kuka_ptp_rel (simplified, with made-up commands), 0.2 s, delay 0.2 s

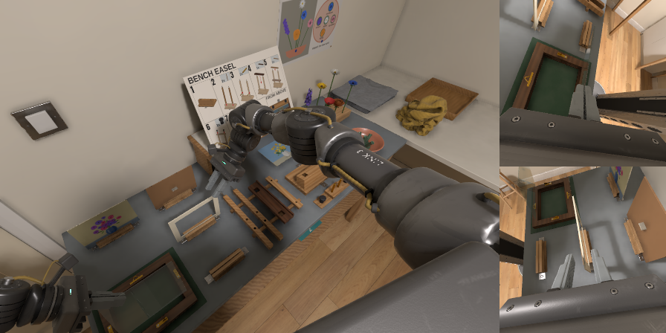R joints 74 10 -99 34 -64 43 -170, 608 -96 159, -21 65 -73, 95 30 0, 30. L joints 72 57 -113 116 -27 6 -107, 379 200 161, -4 -69 -72, -90 -28 32, 1. Torso joints 871. Base. Camera 123 -29 785, 63 -26 -73, -38 -93 0

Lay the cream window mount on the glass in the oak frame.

R: PTP_REL {A1 0.01, A2 -0.06, A3 -0.01, A4 -0.03, A5 0.01, A6 -0.02, A7 0.04}
L: PTP_REL {A1 -0.07, A2 0.04, A3 -0.02, A4 -0.20, A5 0.05, A6 0.19, A7 -0.17}
L: GRIP(0.0)
